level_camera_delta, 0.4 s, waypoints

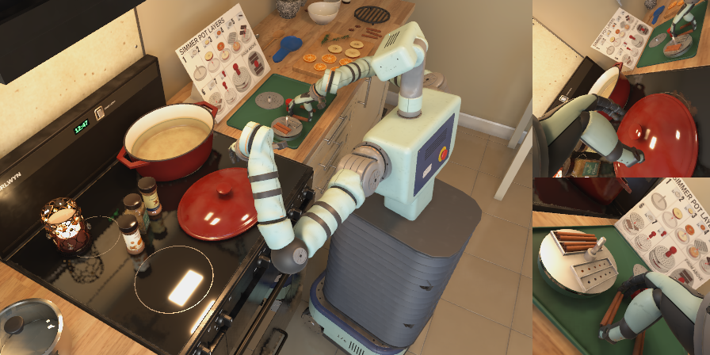R 135 1069 1370, 0 100 0, -90 0 43, 59, tips 13 3 104, 20 75 105, 5 74 105. L -60 890 912, 0 100 0, 54 0 -84, 62, tips 13 -2 104, 20 -77 106, 5 -76 105. Base. Camera 1996, 0 71 70, 100 -1 0

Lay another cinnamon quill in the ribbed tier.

R499470499499501500481t501514500i500493500m500495499 L500500500500499500500t501501501i500500500m500500500 B500500500
